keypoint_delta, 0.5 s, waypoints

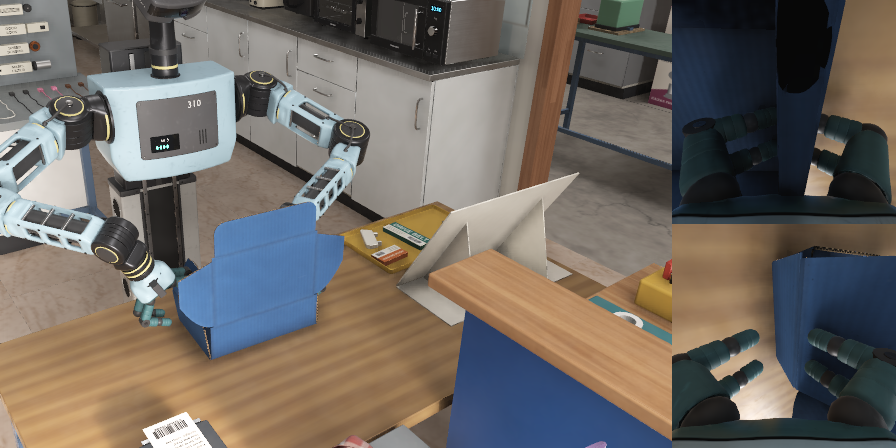R -292 808 1173, 41 87 27, 72 -50 48, 43, tips 19 -30 114, 19 30 114, -19 30 114, -19 -30 114. L -61 890 1323, 1 100 0, 83 -1 55, 7, tips 19 13 109, 19 -10 109, -19 -11 108, -19 13 108. Base. Camera 890, 2 45 89, 100 -3 0

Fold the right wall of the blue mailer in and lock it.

R542518527499498500494505496t500501499i500500499m500499499r500501499 L501503500495499498502499503t500499499i500500500m500501499r500499500 B500500500
